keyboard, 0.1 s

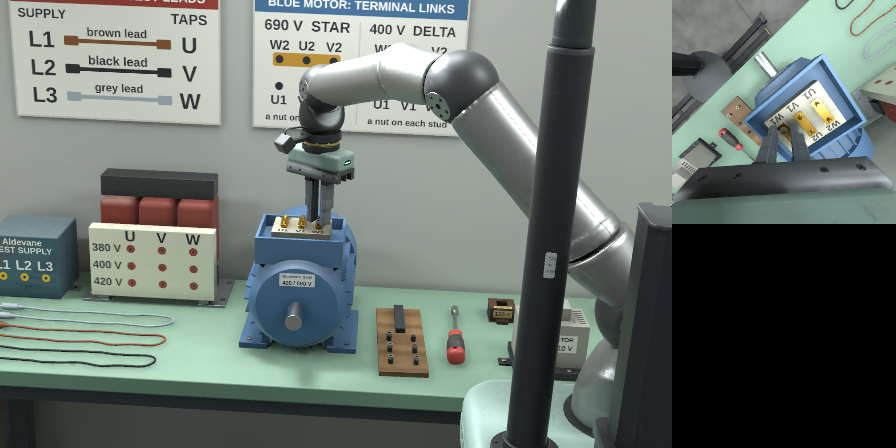R -10 554 1597, 0 100 0, -79 0 61, 17. Camera 800, 1 34 94, 100 -4 0

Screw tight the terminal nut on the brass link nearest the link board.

> s1 q13
